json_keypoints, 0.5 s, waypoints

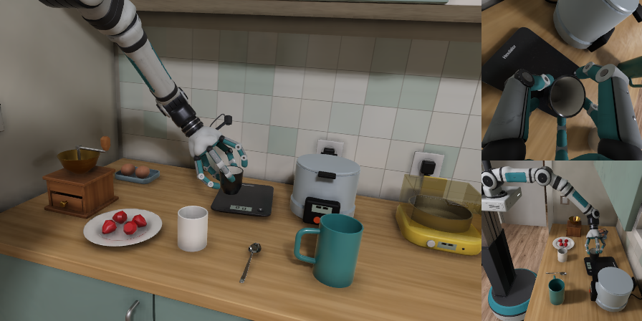R 769 -204 1004, 10 -66 -75, -97 9 -21, 70, tips 0 -35 147, 48 -16 146, 23 38 151, -30 40 146, -48 -16 146. Camera -78 -456 1324, 92 24 -30, 27 -96 6
{"arm": {"points": [757.1, -125.1, 1094.1, 812.7, -208.2, 1013.9, 725.0, -199.9, 995.0], "thumb": [0.0, -35.0, 147.0], "index": [47.6, -15.5, 146.2], "middle": [23.1, 37.6, 150.8], "ring": [-29.6, 40.4, 146.3], "little": [-47.6, -15.5, 146.2]}}

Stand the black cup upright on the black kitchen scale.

{"arm": {"points": [799.6, -157.1, 1071.3, 867.8, -224.8, 990.2, 795.4, -237.0, 974.3], "thumb": [0.0, -27.7, 144.7], "index": [47.9, -15.7, 146.3], "middle": [18.0, 25.7, 148.4], "ring": [-29.7, 40.3, 146.3], "little": [-47.9, -15.7, 146.3]}}
